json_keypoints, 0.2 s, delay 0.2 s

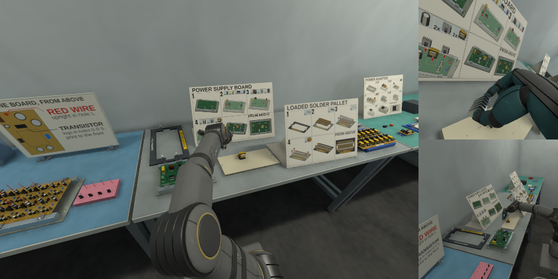R 521 -75 104, 28 -5 -96, 56 -81 20, 14, tips 13 21 105, 13 57 106, 5 38 54. Base. Camera 24 136 528, 78 -21 -59, -26 -97 0
{"arm": {"points": [487.6, -69.9, 219.3, 511.4, -61.8, 100.8, 530.3, -89.2, 107.5], "thumb": [12.7, 20.7, 104.8], "index": [13.2, 56.7, 105.9], "middle": [5.5, 37.9, 54.1]}, "base": [0.0, 0.0, 0.000]}

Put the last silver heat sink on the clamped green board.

{"arm": {"points": [509.6, 49.9, 208.8, 516.7, 60.4, 89.1, 518.7, 40.5, 89.1], "thumb": [13.6, 29.2, 103.0], "index": [14.2, 47.6, 103.8], "middle": [5.5, 37.9, 54.0]}}
